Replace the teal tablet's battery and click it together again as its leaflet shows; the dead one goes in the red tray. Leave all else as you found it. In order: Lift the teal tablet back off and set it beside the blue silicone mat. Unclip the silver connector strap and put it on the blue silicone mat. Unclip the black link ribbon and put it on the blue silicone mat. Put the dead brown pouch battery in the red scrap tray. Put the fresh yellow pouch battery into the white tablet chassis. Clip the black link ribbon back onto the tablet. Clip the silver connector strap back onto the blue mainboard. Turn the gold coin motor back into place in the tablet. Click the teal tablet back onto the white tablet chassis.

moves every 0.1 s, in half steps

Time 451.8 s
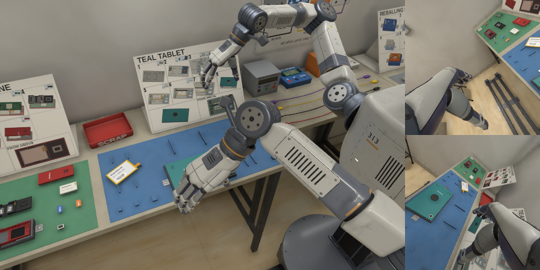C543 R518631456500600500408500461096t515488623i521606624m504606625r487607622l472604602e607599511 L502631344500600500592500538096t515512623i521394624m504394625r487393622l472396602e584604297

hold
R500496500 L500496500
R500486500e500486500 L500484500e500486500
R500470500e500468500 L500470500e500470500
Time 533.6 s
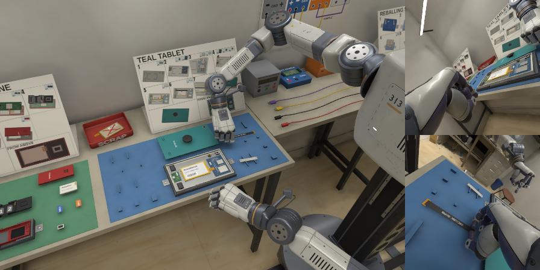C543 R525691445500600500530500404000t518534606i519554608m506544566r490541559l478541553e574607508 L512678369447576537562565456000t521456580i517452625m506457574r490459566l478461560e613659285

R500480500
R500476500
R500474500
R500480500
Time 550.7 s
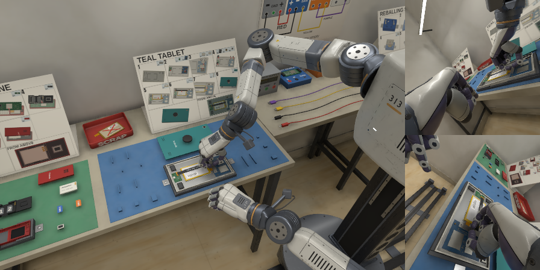C543 R509688409500600501405501470000t517536606i519554608m507545566r490542559l479541553e557618494 L512677369448577537563564456000t521456580i518454624m506457574r490459566l478461560e611655282

Rt500493502i499509500m499499505r500499505l501499504
Rt500491500i498514500m499501505r500500504l500499503
Rt500489501i498514501m500501504r500500504
Rt500493500i498513501m500500502r500500502l500500502
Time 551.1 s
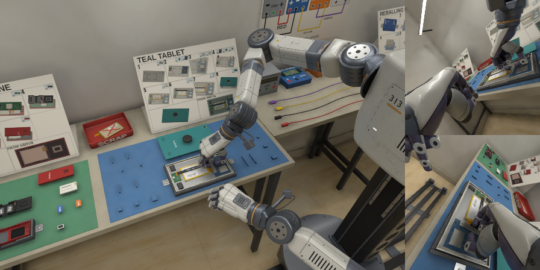C543 R510688410501600501405501470010t517528606i518561606m506545571r490542563l478540556e557618494 L512677369448577537562564456000t521456580i518454624m506457574r490459566l478461560e611655282

Ri498512502m500500502r500500502
Rt500496501i498513502
Rt500495501i498514503m500500502r500499501l500500502
Rt500494501i498515503r500499501
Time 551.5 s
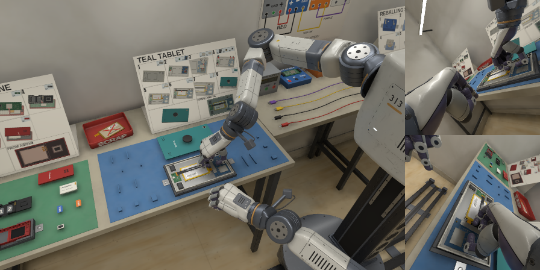C543 R510688410501600501405501470011t517528605i518563605m506544573r490541565l478540558e557618494 L512677369448577537562564456000t521456580i518454624m506457574r490459566l478461560e611655282

Rt499493502i497516504
Ri497517504m500499501r500499501
Ri497517504
Ri497518504
Ri497518504
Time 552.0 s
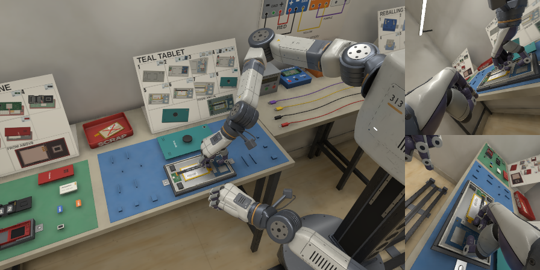C543 R511688410501600501405501470016t516523606i518566606m506543575r490540566l478540560e557618494 L512677369448577537562564456000t521456580i518454624m506457574r490459566l478461560e611655282

Ri497519504
Rt501498501i497519504
Ri497520504
R487496498t501499501i497521504
hold
R485492497t500500501i496521504
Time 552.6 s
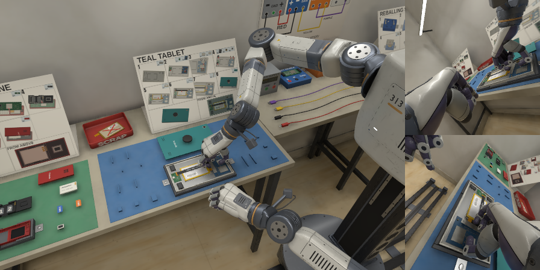C543 R511688410501600501405501469018t517523606i517567607m506543575r490540566l478540560e557617494 L512677369448577537562564456000t521456580i518454624m506457574r490459566l478461560e611655282

R485486497t500501501
R483478497
R483468497
R481462497t500501500i497517502
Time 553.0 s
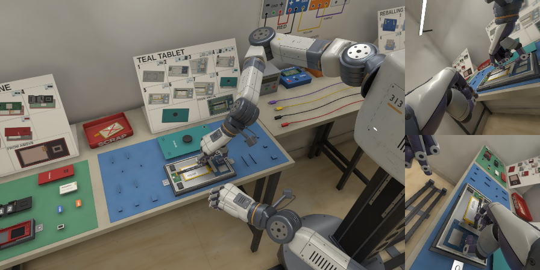C543 R510684409500600501405500470025t517524607i515584611m506543575r490540566l478540560e557616494 L512677369448577537562564456000t521456580i518454624m506457574r490459566l478461560e611655282

R496472499i501489498
R502476502t500501499i502483497
R502486502i502485497
hold
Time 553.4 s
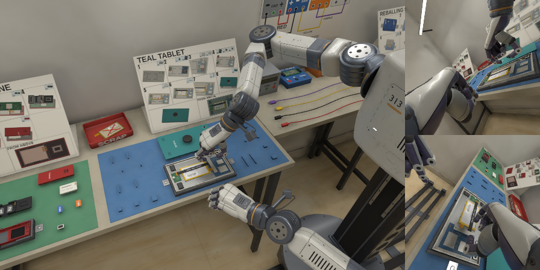C543 R510679410500600501405500470018t517525607i517572608m506543575r490540566l478540560e558615495 L512677369448577537562564456000t521456580i518454624m506457574r490459566l478461560e611655282

hold
Ri500499500
Rt500501500i500495500 L500500502
R496498509500504500500t500502500 L498500513
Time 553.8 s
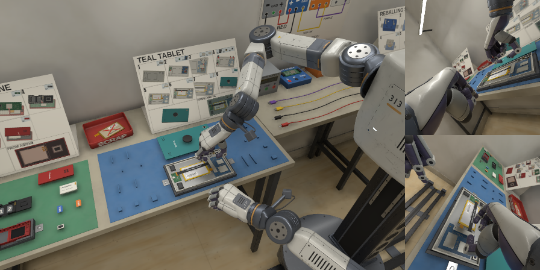C543 R509679409500600501405501470016t517525606i517569608m506543575r490540566l478540560e558615495 L512677369448577537562564456000t521456580i518454624m506457574r490459566l478461560e610655282

R486498521500508500500t501503500i501495500 L497498529498504498500
R472498538498514500500t500504500i500497500 L496494554497508496500
R463496552498518500500 L496492576497512496500
R456494561500522500500t500503500i500499500 L495492592495516497500e448482550
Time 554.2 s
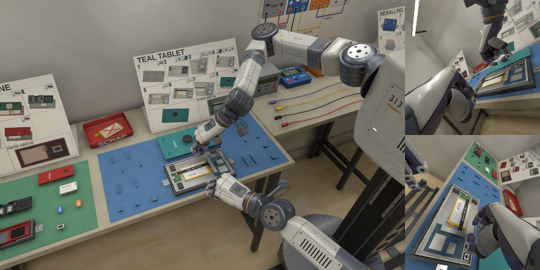C543 R504678417500600500402500479009t517529607i518564608m506543574r490540566l478540560e560613498 L511676380451578539561562451000t521456580i518454624m506457574r490459566l478461560e604653288

R455492563500524500500t500499499i500498499m500500499r500500499 L494492601495516495500e441474558
R462494556500520500500t501501498i501496498m500500497r500500497l501500498 L494492601495516495500
R470496544500516502500t500499500i500499500m500501500r500501500l501500500 L495494592495514497500
R477496531500512502500t500502499i500498499m500500499r500501499l501500499 L497510572497512496500
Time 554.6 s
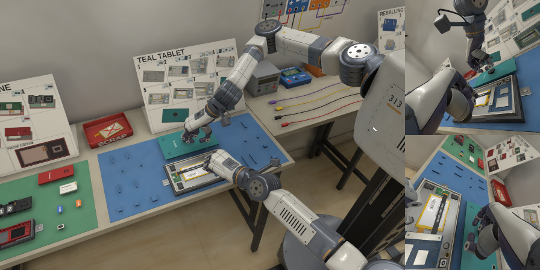C543 R495677429500600500400500494007t518530605i518561607m506543572r490540564l479540559e563612500 L509675401459581541557559442000t521456580i518454624m506457574r490459566l478461560e591646300

R487498519500506500500t500501501i500502501m500500502r500500502l500499501 L499526547497510496500
R493498507i500501501 L498528523498508498500
R498500500500502500500 L499522506
L500512500
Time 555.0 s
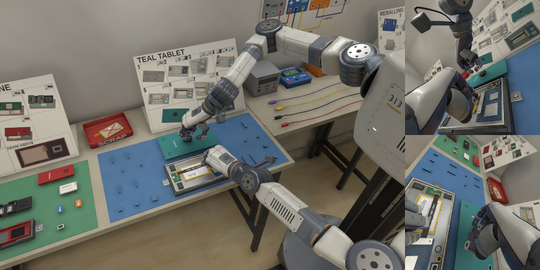C543 R493677431500600500400500498007t518531606i518563608m506543574r490540566l479539560e563611500 L509680408462582542554557438000t521456580i518454624m506457574r490459566l478461560e587643306

R502500500
L500500500
hold
L500502498
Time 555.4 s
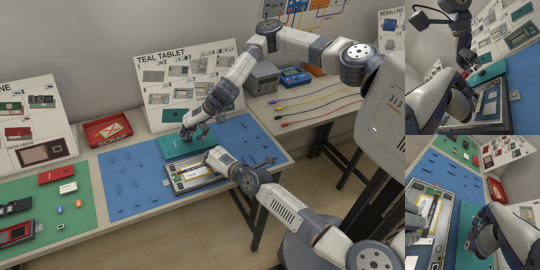C543 R494677431500600500400500498007t518531606i518563608m506543574r490540566l479539560e563611500 L509681408462582542554557438000t521456580i518454624m506457574r490459566l478461560e587644306

L500508500
L502514500
L502512500
L500512498
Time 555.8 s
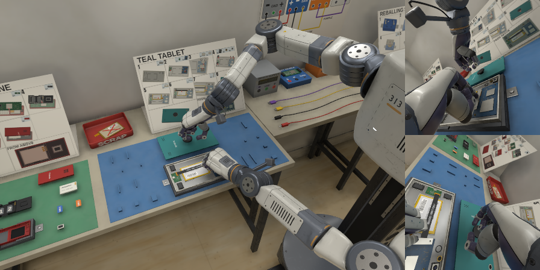C543 R494677431500600500400500498007t518531606i518563608m506543574r490540566l479539560e563611500 L509683408462582543554557438000t521456580i518454624m506457574r490459566l478461560e588645306

L502514498
L502518498
L502524498i500498501
L502530498i500497501
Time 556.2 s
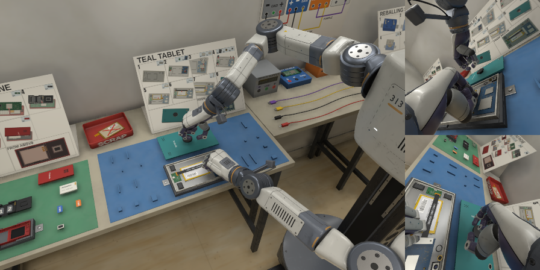C543 R494676431500600500400500498007t518531606i518563608m506543574r490540566l479539560e563611500 L510684407462582543554558439000t521456580i517451625m506457574r490459566l478461560e589646306

hold
Li500501500
L498526500
Li500503499
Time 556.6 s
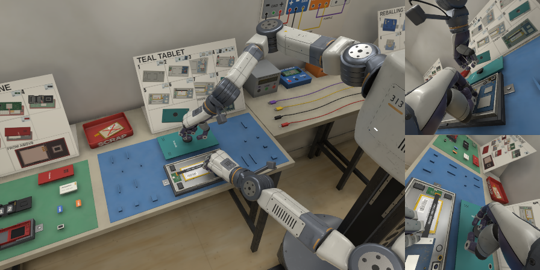C543 R494676431500600500400500498007t518531606i518563608m506543574r490540566l479539560e563611500 L510685407462581544553558439000t521456580i517448626m506457574r490459566l478461560e589647306

L496524501
L494514503
L492504503
L493498505
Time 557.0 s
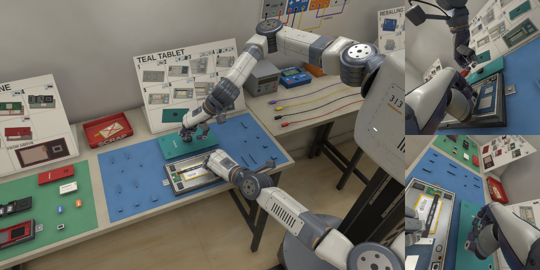C543 R494677431500600500400500498007t518531606i518563608m506543574r490540566l479539560e563611500 L510684407462582543554557438000t521456580i517451625m506457574r490459566l478461560e589646306

L495492505i501504499
L498486502i501504499
L498482500i500502499
L498488498i500499500
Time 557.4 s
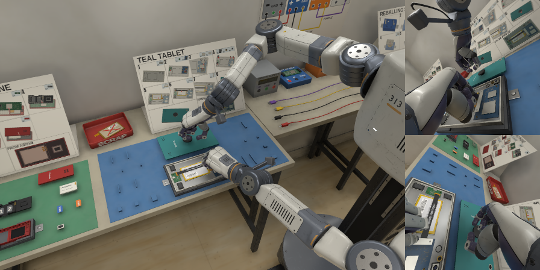C543 R494677431500600500400500498007t518531606i518563608m506543574r490540566l479539560e563611500 L509681408462582542554557438000t521456580i518455623m506457574r490459566l478461560e588644306

L500496500i499497501
Li500498501
Li500499501
L500500502
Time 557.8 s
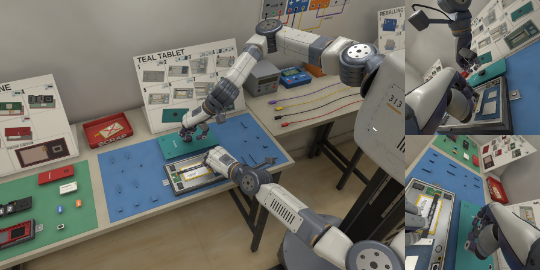C543 R494677431500600500400500498007t518531606i518563608m506543574r490540566l479539560e563611500 L509681408462582542554557438000t521456580i518453624m506457574r490459566l478461560e588644306

L503498514
L505498528
L508498543
L508500555
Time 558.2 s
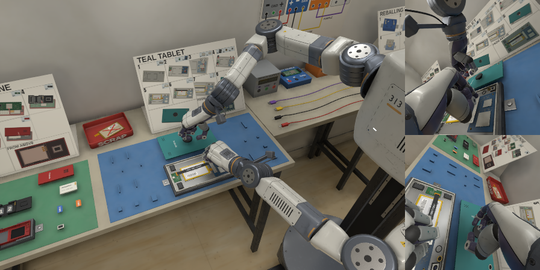C543 R494677431500600500400500498007t518531606i518563608m506543574r490540566l479539560e563611500 L510681415463582543554557438000t521456580i518453624m506457574r490459566l478461560e587646310

L508500553
L508502541500502500500
L504508524
L502510510500500500500
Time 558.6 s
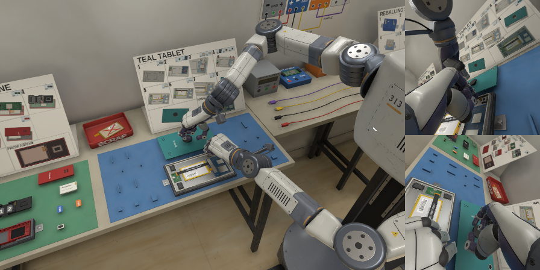C543 R494677431500600500400500498007t518531606i518563608m506543574r490540566l479539560e563611500 L512682423463582543554557438000t521456580i518453624m506457574r490459566l478461560e587648318

L500510502
hold
hold
hold
L500504498
